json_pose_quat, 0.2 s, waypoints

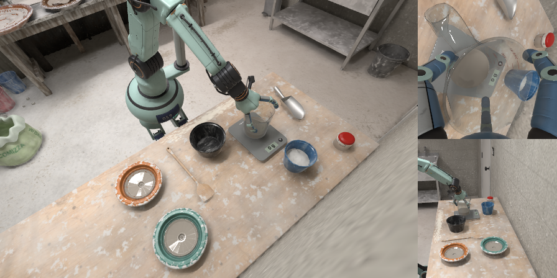R 478 231 991, 26 48 -84, 96 -3 28, 119, tips 0 -65 147, 61 34 146, -61 31 146. Camera 810 -214 1637, -47 28 -84, 59 81 -6
{"arm": {"position": [0.478, 0.231, 0.991], "rotation": [0.073, -0.663, -0.693, -0.274], "gripper": 0.119, "thumb": [0.000, -0.065, 0.147], "index": [0.061, 0.034, 0.146], "middle": [-0.061, 0.031, 0.146]}}

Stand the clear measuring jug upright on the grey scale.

{"arm": {"position": [0.477, 0.230, 0.981], "gripper": 0.105, "thumb": [0.000, -0.027, 0.142], "index": [0.013, 0.008, 0.142], "middle": [-0.007, 0.004, 0.134]}}
